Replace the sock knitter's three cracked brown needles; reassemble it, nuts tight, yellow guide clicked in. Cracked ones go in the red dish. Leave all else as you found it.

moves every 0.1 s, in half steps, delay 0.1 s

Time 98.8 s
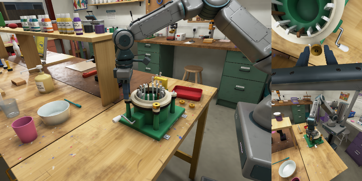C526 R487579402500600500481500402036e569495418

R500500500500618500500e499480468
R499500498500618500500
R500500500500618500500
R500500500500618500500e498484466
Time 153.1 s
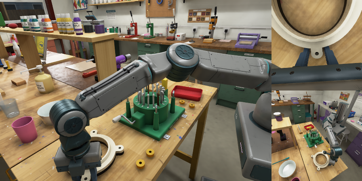C526 R458610328500600500599500512038e532537374

R503446503
R507420510
R518408531500500500497
R533414560e528432569
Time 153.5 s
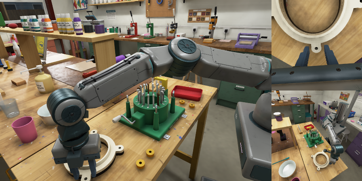C526 R459601329500600500599500512038e533531375

R546430585500500500497e537430595
R555444600e548432604
R559456605500500500497e555436600
R559460605
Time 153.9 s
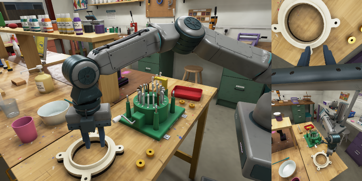C526 R467586344499600500599501512032e541517392

R558460603499500498497
R558460603
R558458603499500498497e571456574
R559458605e576460569
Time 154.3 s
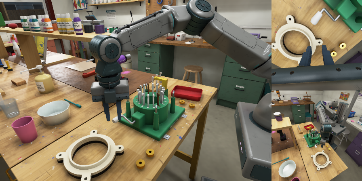C526 R478579362499600500599501512026e554505409

R559460605500500500497e578462564
R559460605e581464556
R558460603501500497497e581468550
R558460603e580474544
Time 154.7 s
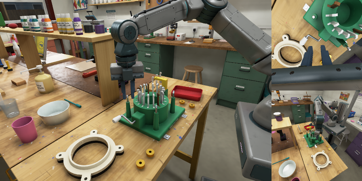C526 R491570386499600500599501512020e571497423

R558460603500500500497e582476538
R559460605500500500500e583478536
R556478598e573486531
R546510585e556500532
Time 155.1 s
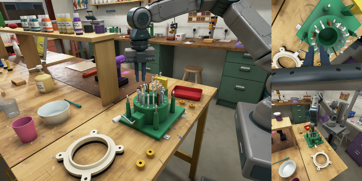C526 R503562407500600500599500512014e588492431

R532538558
R518548531
R506540508500500500503
R501520502
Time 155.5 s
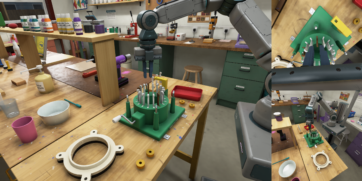C526 R511567420500600500599500512014e596493436

R500504500500500500495
hold
hold
hold
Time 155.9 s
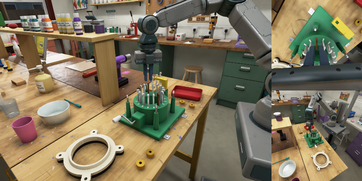C526 R511570420500600500599500512011e595494437

hold
R500512500
R500524500
R500534500
R500532500
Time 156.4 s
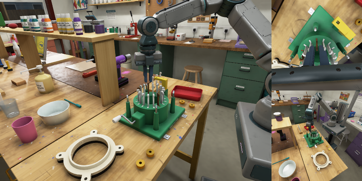C526 R511572420500600500599500512011e595494437

R500522500
hold
hold
R499498498500500500489
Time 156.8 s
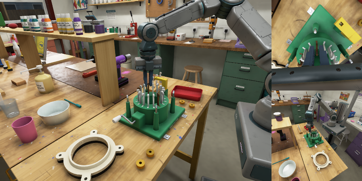C526 R511577420500600500599500512011e594496438

hold
hold
R500500500
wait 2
R500482500
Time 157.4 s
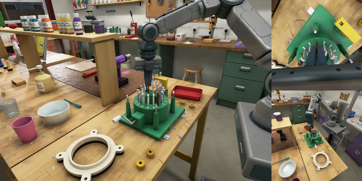C526 R511576420500600500599500512004e594496438

R500462500
R500442500e510484489
R500430500e512482488
R501410502e514476483
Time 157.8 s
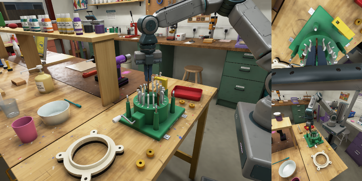C526 R511568420500600500599500512004e595493437

R503394503500498500500e516470478
R515390515502492499500e524472481
R530400533502482499500
R553440557500470500500
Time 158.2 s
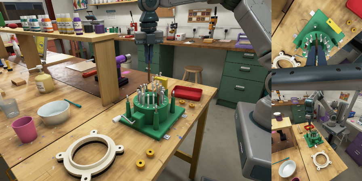C526 R512547422500600501599500516004e599488433

R571482574500458500500
R581522585499454498500
R581542585499452498500e579536551
R578552584499454498500e578546553
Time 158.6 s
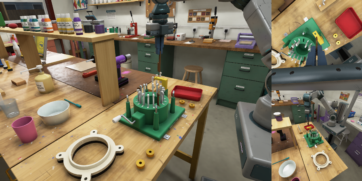C526 R524544434500600501592500539004e613488437

R580552583500454500500
R580552583500454500500
R579552581500454500500
R577554582500454500500
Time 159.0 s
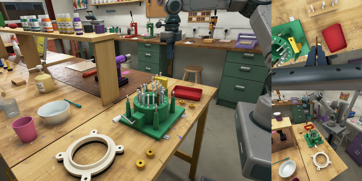C526 R543556453500600500572500570004e629497446

R574558579502456499500e567558529
R561572565502464499500e554560529
R544582546500472500500e539556524
R524576525500484500500e523542518
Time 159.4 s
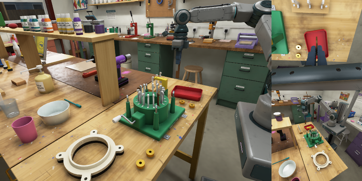C526 R556569468501600500550499587004e642509453

R511556510e510530513
R501530502e501512506
R500510500500500500500
hold
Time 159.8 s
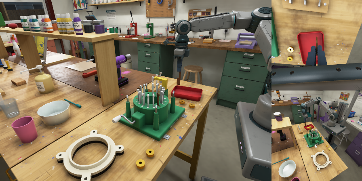C526 R559579470501600500545499589004e645515455

hold
hold
R498512501500500500509
R498526501
R498542501500502500500
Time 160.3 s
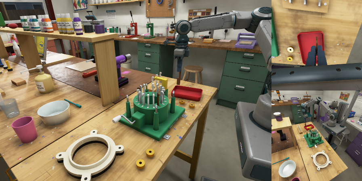C526 R559579470501600500545499589004e645516455

R496544502
R498538501
R502528499
R522516490e522510499
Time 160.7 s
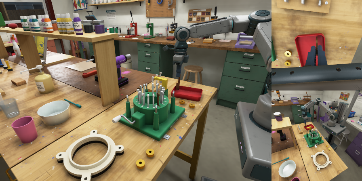C526 R558587470501600500546499589005e645519457

R541510480e542504490
R553512472e553500486
R557522471e552502484
R552532473
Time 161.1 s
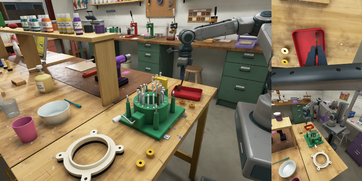C526 R565590467500600501546499589005e651519456

R549540477
R541550480
R534556483
R525556487e519528503
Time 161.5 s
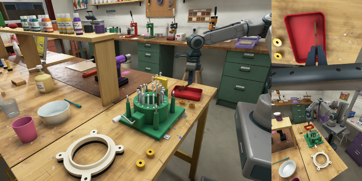C526 R575597462500600501546499589005e661521453

R516550491
R508538494
R504524498
R502510499
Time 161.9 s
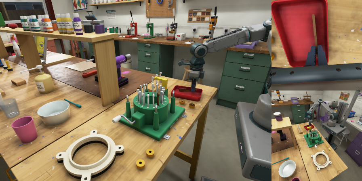C526 R579607460501600500546499589005e663526453

hold
hold
R500500500500500500510
R500500500500500500508
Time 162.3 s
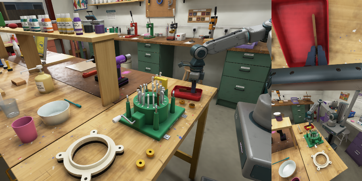C526 R579609460500600501546499589005e663526454

R500498500
R500482500
R500462500
R496436500e499470487
